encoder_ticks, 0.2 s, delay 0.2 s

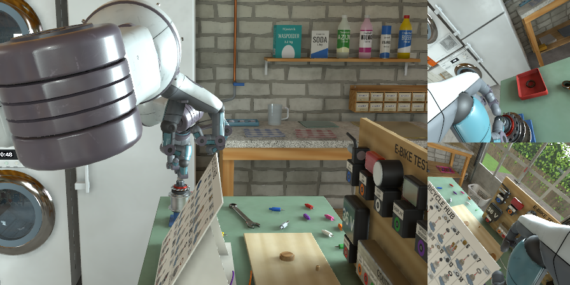R joints 114 54 -84 137 -114 84 -107, 541 -101 350, 0 -1 -100, 98 20 0, 25, tips 24 26 133, 25 90 135, 9 54 93. L joints 90 67 -86 113 59 -113 144, 579 467 143, 0 0 -100, 19 -98 0, 2, tips 25 -41 133, 29 -72 136, 9 -54 89. Torso joints 520. Base. Camera 389 -1052 584, 19 96 -21, 98 -19 1
3340,2660,1090,3606,747,3000,830,25,24,26,133,25,90,135,9,54,93,3077,2812,1073,3329,2718,762,3681,2,25,-41,133,29,-72,136,9,-54,89,520,0,0,2048

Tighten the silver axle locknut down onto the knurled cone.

3340,2660,1090,3606,747,3000,830,25,24,26,133,25,89,136,9,54,93,3077,2812,1072,3328,2718,763,3679,0,28,-68,118,33,-47,120,9,-54,83,520,0,0,2048
